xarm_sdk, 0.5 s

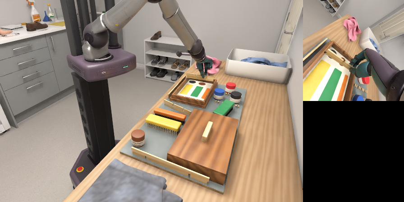R 322 510 893, 18 17 -97, -38 92 9, 0, tips 15 39 124, 24 54 126, 6 55 125, -10 43 56, -22 42 51. Base. Camera 963 -409 1359, -66 55 -51, 64 77 0
arm.set_servo_cartesian([321.9, 510.2, 893.3, 174.7, 13.3, -159.0])
arm.set_gripper_position(2)
arm.move_thumb(14.8, 39.1, 124.4)
arm.move_index(23.8, 54.0, 125.8)
arm.move_middle(6.1, 54.7, 124.8)
arm.move_ring(-10.0, 43.1, 55.8)
arm.move_little(-21.9, 41.8, 50.9)
base.move(0.0, 0.0, 0.0)

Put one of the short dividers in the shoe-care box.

arm.set_servo_cartesian([320.6, 512.5, 888.6, 175.1, 13.0, -158.5])
arm.set_gripper_position(0)
arm.move_thumb(16.0, 52.3, 119.9)
arm.move_index(22.0, 46.1, 122.8)
arm.move_middle(5.6, 48.0, 121.2)
arm.move_ring(-10.2, 43.3, 55.7)
arm.move_little(-21.5, 41.8, 50.9)
base.move(0.0, -0.1, 0.0)
